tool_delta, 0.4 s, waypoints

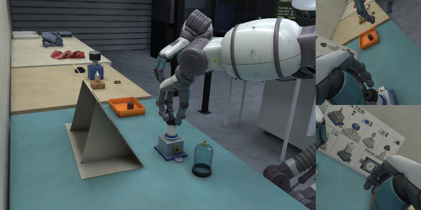R 62 298 1144, -1 100 0, -95 -1 -32, 47, tips 22 25 153, 34 92 155, 9 91 155. L 64 360 879, 1 100 0, 60 -1 -80, 31, tips 22 -32 153, 34 -84 154, 9 -84 155. Camera 1293, 1 34 94, 100 -4 0

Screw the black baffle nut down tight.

R500499500500500501501t500500500m500500500 L500500500501499444500m500500499
